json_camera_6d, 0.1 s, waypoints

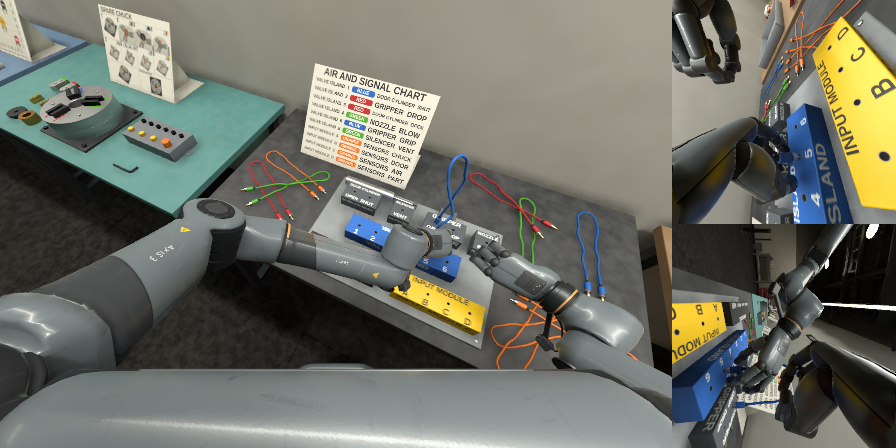R 332 65 593, -3 -42 91, -90 -39 -21, 0, tips 18 39 106, 24 51 109, 6 44 68, -13 41 61. L 240 60 712, 0 4 100, -100 5 0, 21, tips 18 -31 123, 27 -79 125, 6 -58 121, -16 -88 121. Base. Head 0 57. Camera 714, 0 -54 -84
{"right": {"position": [0.332, 0.065, 0.593], "rotation": [-0.438, 0.823, 0.362, -0.899, -0.386, -0.209], "gripper": 0.000, "thumb": [0.018, 0.039, 0.106], "index": [0.024, 0.051, 0.109], "middle": [0.006, 0.044, 0.068], "ring": [-0.013, 0.041, 0.061]}, "left": {"position": [0.240, 0.060, 0.712], "rotation": [0.051, 0.998, -0.036, -0.999, 0.050, -0.002], "gripper": 0.021, "thumb": [0.018, -0.031, 0.123], "index": [0.027, -0.079, 0.125], "middle": [0.006, -0.058, 0.121], "ring": [-0.016, -0.088, 0.121]}, "base": [0.000, 0.000, 0.000], "head": [-0.001, 0.999]}

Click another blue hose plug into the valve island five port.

{"right": {"position": [0.331, 0.065, 0.593], "rotation": [-0.437, 0.823, 0.362, -0.899, -0.386, -0.209], "gripper": 0.000, "thumb": [0.017, 0.039, 0.106], "index": [0.024, 0.048, 0.107], "middle": [0.006, 0.044, 0.069], "ring": [-0.014, 0.042, 0.059]}, "left": {"position": [0.245, 0.059, 0.701], "rotation": [0.061, 0.998, -0.029, -0.998, 0.062, 0.032], "gripper": 0.027, "thumb": [0.017, -0.027, 0.124], "index": [0.026, -0.074, 0.125], "middle": [0.006, -0.066, 0.124], "ring": [-0.016, -0.084, 0.121]}, "base": [0.000, 0.000, 0.001], "head": [0.000, 0.999]}
